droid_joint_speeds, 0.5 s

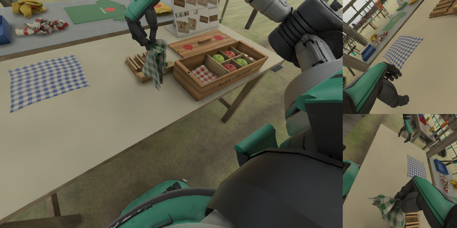R joints 98 56 -72 96 105 -85 -29, 502 -203 237, -5 -17 -98, 33 93 -18, 0, tips 13 37 125, 21 49 125, 3 48 125, -12 47 122, -27 48 109. L joints 73 76 -63 110 76 -59 16, 527 304 129, -1 0 -100, -95 31 1, 56, tips 15 -11 125, 21 -83 126, 4 -82 126, -12 -83 122, -28 -85 109. Torso joints 234. Base. Head -31 49. Camera 123 -41 454, 46 -34 -82, -52 -85 7

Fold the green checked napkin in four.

[-0.01, -0.44, -0.15, -0.17, -0.08, -0.05, -0.26, 1.00, 0.000, 0.000, 0.000, 0.000, 0.000, 0.000, 0.000, 0.000, 0.000, 0.000, 0.000, 0.000, 0.000, 0.000, 0.000, 0.00, 0.00, 0.00, 0.00, 0.00, 0.00, 0.00, 0.41, 0.000, 0.000, 0.000, 0.000, 0.000, 0.000, 0.000, 0.000, 0.000, 0.000, 0.000, 0.000, 0.000, 0.000, 0.000, -0.001, 0.000, 0.000, 0.000, 0.00, 0.00]
